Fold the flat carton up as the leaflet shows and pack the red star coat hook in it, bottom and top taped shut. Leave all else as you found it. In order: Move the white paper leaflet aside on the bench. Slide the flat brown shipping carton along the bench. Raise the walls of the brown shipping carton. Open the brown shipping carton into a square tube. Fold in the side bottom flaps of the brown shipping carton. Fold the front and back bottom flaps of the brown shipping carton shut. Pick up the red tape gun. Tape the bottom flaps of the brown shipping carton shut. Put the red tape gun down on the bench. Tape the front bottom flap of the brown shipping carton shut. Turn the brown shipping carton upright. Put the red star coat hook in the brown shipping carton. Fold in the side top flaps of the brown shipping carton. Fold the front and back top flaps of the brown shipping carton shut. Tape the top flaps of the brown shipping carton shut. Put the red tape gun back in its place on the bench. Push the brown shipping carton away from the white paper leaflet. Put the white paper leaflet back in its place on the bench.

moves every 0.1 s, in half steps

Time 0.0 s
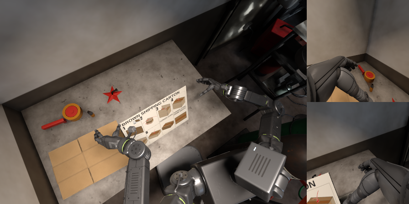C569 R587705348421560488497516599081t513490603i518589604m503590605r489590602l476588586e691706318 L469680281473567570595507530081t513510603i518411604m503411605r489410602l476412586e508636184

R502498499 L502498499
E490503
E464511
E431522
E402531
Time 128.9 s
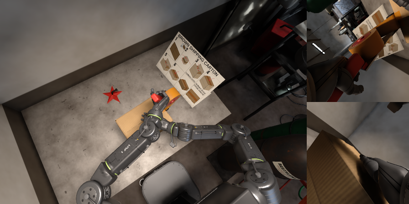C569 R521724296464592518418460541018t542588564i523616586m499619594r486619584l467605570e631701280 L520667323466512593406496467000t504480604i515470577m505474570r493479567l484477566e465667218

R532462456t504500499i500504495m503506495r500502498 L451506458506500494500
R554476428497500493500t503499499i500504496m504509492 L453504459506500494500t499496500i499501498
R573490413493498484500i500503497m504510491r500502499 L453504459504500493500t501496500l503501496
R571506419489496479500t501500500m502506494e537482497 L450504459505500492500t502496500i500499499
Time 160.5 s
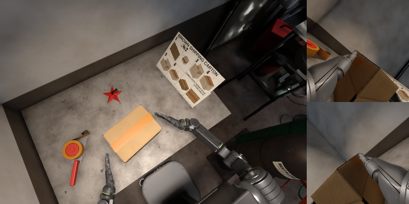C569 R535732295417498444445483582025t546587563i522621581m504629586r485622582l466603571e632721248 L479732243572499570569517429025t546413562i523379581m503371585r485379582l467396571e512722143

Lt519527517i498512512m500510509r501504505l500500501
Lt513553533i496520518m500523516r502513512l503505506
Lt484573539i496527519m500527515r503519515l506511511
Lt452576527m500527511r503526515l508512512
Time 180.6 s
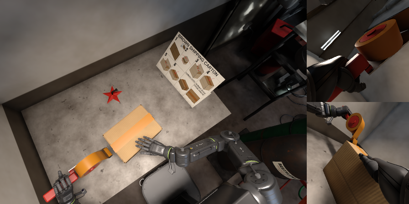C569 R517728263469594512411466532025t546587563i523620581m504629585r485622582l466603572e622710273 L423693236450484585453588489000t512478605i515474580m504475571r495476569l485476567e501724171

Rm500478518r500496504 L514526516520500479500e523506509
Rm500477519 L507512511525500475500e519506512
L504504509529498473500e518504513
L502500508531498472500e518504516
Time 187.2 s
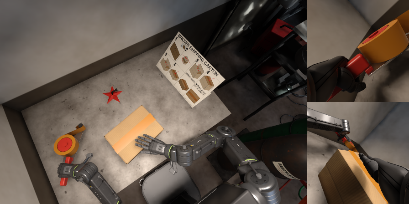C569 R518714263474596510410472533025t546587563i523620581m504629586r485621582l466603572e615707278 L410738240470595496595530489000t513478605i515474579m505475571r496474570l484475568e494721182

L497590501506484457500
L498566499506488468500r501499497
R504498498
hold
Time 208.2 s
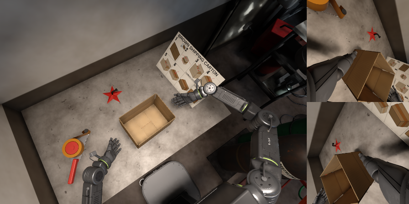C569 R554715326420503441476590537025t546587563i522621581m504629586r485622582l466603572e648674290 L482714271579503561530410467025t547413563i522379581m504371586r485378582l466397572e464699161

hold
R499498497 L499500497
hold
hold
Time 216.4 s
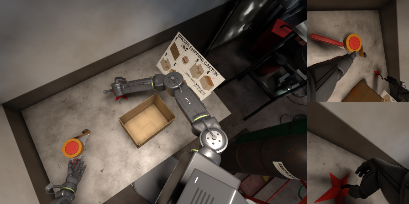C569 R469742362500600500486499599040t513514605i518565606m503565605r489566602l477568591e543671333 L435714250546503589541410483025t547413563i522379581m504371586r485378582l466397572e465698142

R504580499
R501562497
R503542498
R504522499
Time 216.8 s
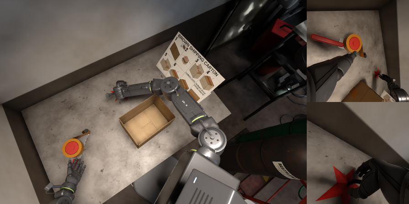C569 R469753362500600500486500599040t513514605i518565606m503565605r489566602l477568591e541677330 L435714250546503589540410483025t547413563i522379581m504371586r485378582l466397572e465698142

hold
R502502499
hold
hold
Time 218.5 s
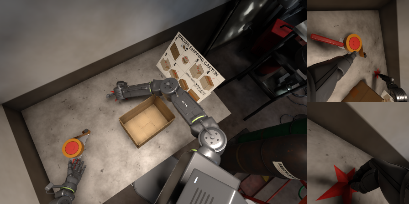C569 R469755362500600500486500599009t513527605i518547606m503549605r489548602l476555592e541678329 L435714250546503589541410482025t547413563i522379581m504371586r485378582l466397572e465698142

Ri500497499m500495500r500494500
Ri500499499m500495500r500499499
Rt500509498i499496499m500499500r500498499
Rt502520493i499490497m500498498r500497499l500499500
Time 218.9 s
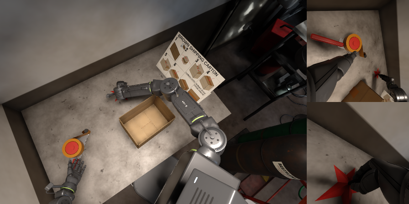C569 R469755362500600500486500599007t513525605i518545605m503544605r489545602l477556592e541678330 L435714250546503589541410483025t547413563i522379581m504371586r485378582l466397572e465698142

Rt503529487i498484493m501496496r501497499
Rt504530485i498482491m501495496r501496498
Rt505528487i497481491m500496498r501495498l501499500
Rt504511496i497491496m500498500r500499500
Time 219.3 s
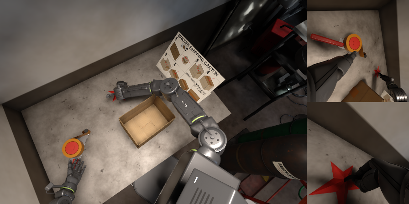C569 R469755362500600500486500599000t511539600i519539604m504543603r490541601l477555592e541678329 L435714250546503589541410483025t547413563i522379581m504371586r485378582l466397572e465698142

Rt504501501i498495498m500499500r500501501
Ri499493497
Rt505504499m500498499
hold
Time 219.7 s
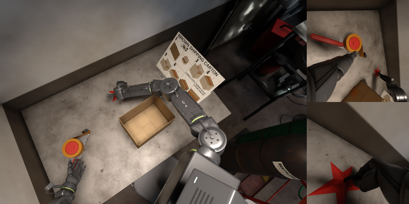C569 R469755362500600500486500599000t511537602i518540604m504543604r490542602l477555592e541678329 L435714250546503589541410483025t547413563i522379581m504371586r485378582l466397572e465698142

R502496499
R502490499
R502480499
R502470499
R502462499i498492497
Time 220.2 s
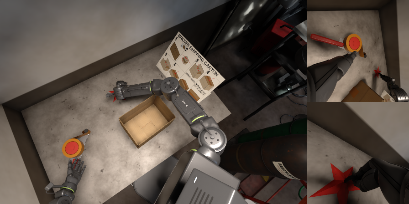C569 R469753362500600500486500599000t511537602i518540605m503543604r490542602l477555592e541677330 L435714250546503589541410483025t547413563i522379581m504371586r485378582l466397572e465698142

R502448499t504506498i498491496m500498499
R503432498t505509497i498489495m500497499r500499500e509464518
R512412492t506512495i500487494m500496499e524452525
R522394486t506515493i499486493m500496498r500498499l500499500e531444530
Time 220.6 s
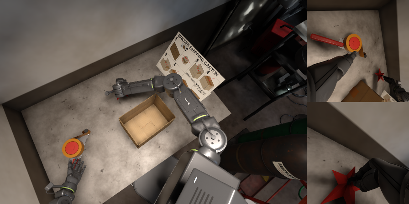C569 R469745362500600500486500599000t511536602i518539605m503543604r490542602l477554592e544671333 L435714250546503589541410482025t547413563i522379581m504371586r485378582l466397572e465698142

R528382481t506517492i497486493m501495498r500498499e537426531
R532376479t507519490i498484491m501495497e530410528
R532376479t507518491l500499500e531396522
R532376479t507519491i498483491m500494497e526392514 Le499498503
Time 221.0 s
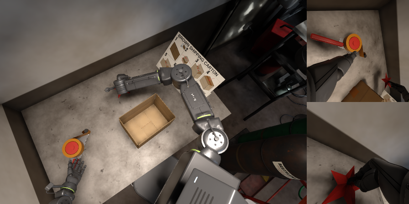C569 R474724358499600501486499599000t511538602i518538604m504542604r490540601l477553592e551658338 L435714250546503589541410482025t547413563i522379581m504371586r485378582l466397572e465699142

R532376479l500499500e524392508
R533378478l500499500e524390501
R535376480i498482490e527392494
R532382479l500499500e525394486
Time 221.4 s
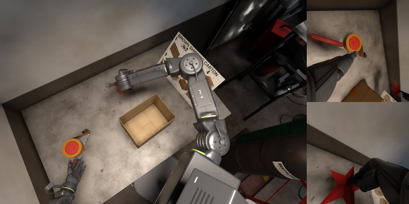C569 R479704355499600501486499599000t510538602i518539605m503541604r490540601l477552592e556640339 L435714250546503589541410482025t547413563i522379581m504371586r485378582l466397572e465698142

R523414485e516424487
R513452491l500499500
hold
Rl500499500
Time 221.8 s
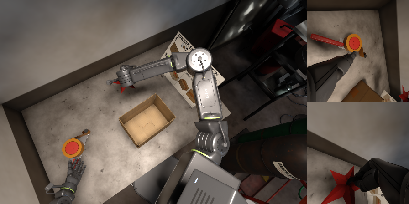C569 R481694353500600500486500599000t510538602i517539604m503542604r490540601l477551592e559630338 L435714250546503589541410482025t547413563i522379581m504371586r485378582l466397572e465698142

Rt507518492i498482490
Rl500499500
B499501496
Rt508518491 B494503485
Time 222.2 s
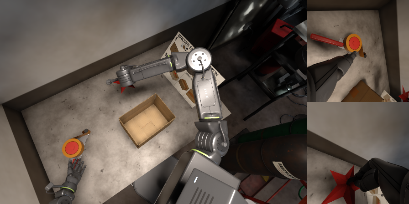C569 R482694354500600500487500599000t510537602i518539604m503542604r490540601l477550592e559630338 L435714250546503589541410482025t547413563i522379581m504371586r485378582l466397572e465698143

Rl501499500 B488507470
B481510454
Rt508518492i498481489 B477513441
Rl500499500 B473516432
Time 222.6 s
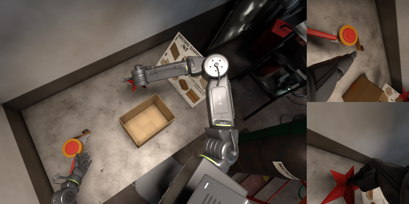C569 R503694355500600500499500600000t510538602i518539604m503542604r490540601l477550592e578630330 L444714258556503583538410478025t547413563i522379581m504371586r485378582l466397572e461698147

B471517427
B471517426
Rl500499500 B473517429
Ri498481489 B475515437
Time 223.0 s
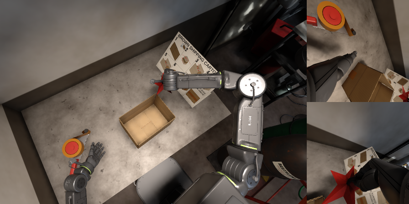C569 R540694350500600500520500598000t510537602i517538604m503541604r490540601l477549592e607630310 L462714268572503569533410470025t547413563i522379581m504371586r485378582l466397572e455698156

B479512448
Rl500499500 B485508462
B491505477
Rt508518492
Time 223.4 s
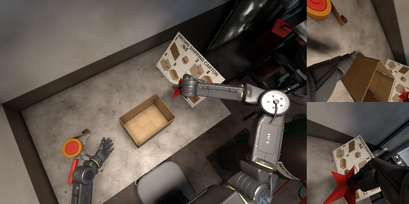C569 R560694344500600500531500595000t510537602i517538604m503541604r490540601l477548592e622630297 L473714272580503560529410466025t547413563i522379581m504371586r485378582l466397572e453698162

Rl500499500
hold
hold
Rl500499500
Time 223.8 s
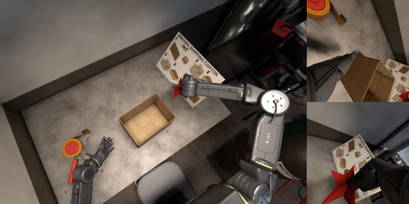C569 R560694345500600500531500595000t510537602i517538604m503541604r490540601l477547592e622630297 L473714272580503560529410467025t547413563i522379581m504371586r485378582l466397572e453698162

Ri498480488
hold
Rl500499500
hold
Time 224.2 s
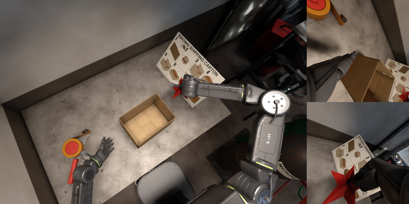C569 R560694344500600500531500595000t510537602i517538604m503541604r490540601l477546592e622630297 L473714272580503560529410467025t547413563i522379581m504371586r485378582l466397572e453698162

hold
Rl501499500
Rt509517492
R499496497500498500500
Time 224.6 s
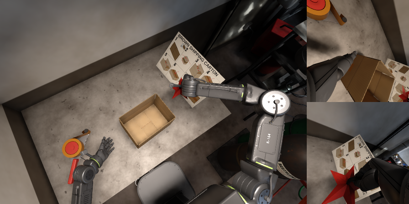C569 R560694344500600500531500595000t510537602i517538604m503541604r490540601l477545592e622630297 L473714272580503560529410467025t547413563i522379581m504371586r485378582l466397572e453698162

R488496486495488504500l500499500e501494498
R471494474489476510500e507494497
R460492462484466516500e509496496
R455492459481462517500i498480487l500499500e508502498
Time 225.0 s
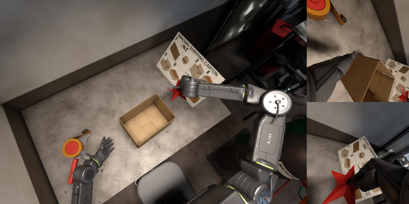C569 R556694341496600495521505598000t510537602i517538604m503541604r490540601l477544592e623629296 L473714272580503560529410467025t547413563i522379581m504371586r485378582l466397572e453698162

R451492457481460517500e505504499
R449492456480458514500e499504502
R444492453481458512500l500499500e491504504
R441492451480456509500e483502506
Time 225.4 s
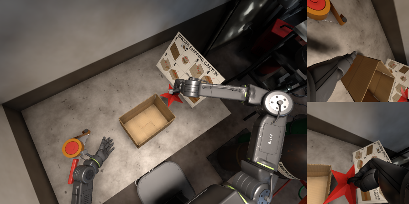C569 R547693334491598483497517598000t510537602i517537603m503541604r490540601l477543592e624630296 L473714272580503560529410467025t547413563i522379581m504371586r485378582l466397572e453698162

R437492446483456506500e472502509
R430492442486454503500l500499500e462500510
R424492436491454499500e450496510
R418490430497454498500e438492510
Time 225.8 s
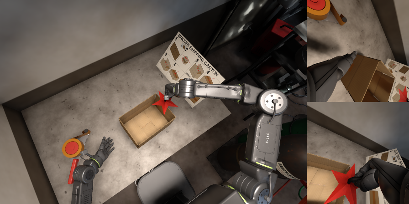C569 R538692326494596473475524594000t510537602i517537603m503541604r490540601l477542592e618630298 L473714272580503560529410467025t547413563i522379581m504371586r485378582l466397572e453698162

R416490426504454493500l500499500e428488508
R413490423511456493500e421482504
R415490424519458492500e415476498
R419490426523462493500l500499500
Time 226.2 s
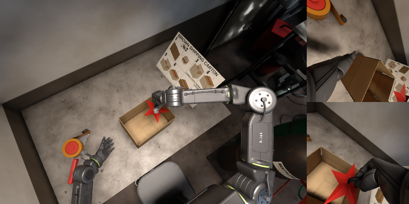C569 R522691313506597478450522583000t510537602i517536603m503541604r490540601l477541592e606627298 L473714272580503560529410467025t547413563i522379581m504371586r485378582l466397572e453698162

R442492445519472495500
R470494468
Rl501499500
hold
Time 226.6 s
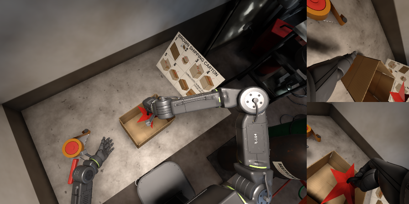C569 R514690306511599487440517578000t510537602i517536603m503541604r490540601l477540592e598624297 L473714272580503560529410466025t547413563i522379581m504371586r485378582l466397572e453698162

hold
Rl500499499
hold
R501502498
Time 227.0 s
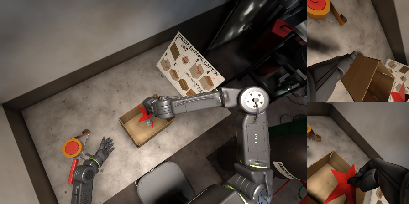C569 R514690306511599487440517578000t510537602i517536603m503541604r490540601l477539591e598624297 L473714272580503560529410467025t547413563i522379581m504371586r485378582l466397572e453698162

R502536501
R502578504
R502614504
R503628502t509518492e473564514
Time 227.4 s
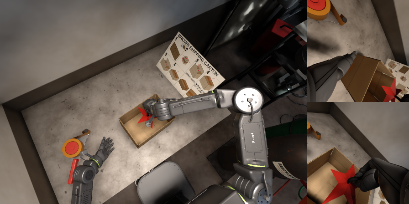C569 R514698307511599487440517578000t510537602i517536603m503541604r490540601l477539591e596630299 L473714272580503560529410467025t547413563i522379581m504371586r485378582l466397572e453698162

R503632499e474570512
R504632498e472568509
R504632498e473580507
R504630498e470582503
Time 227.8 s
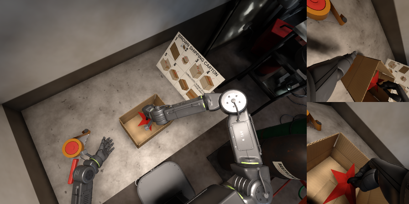C569 R514720307511598487440517578000t510537602i517536603m503541604r490540601l477539591e592641301 L473714272580503560529410467025t547413563i522379581m504371586r485378582l466397572e453698162

R503624499e472580500 Le500500504
R503614499e474576496
R503598499e478566494
R504584498e479558492
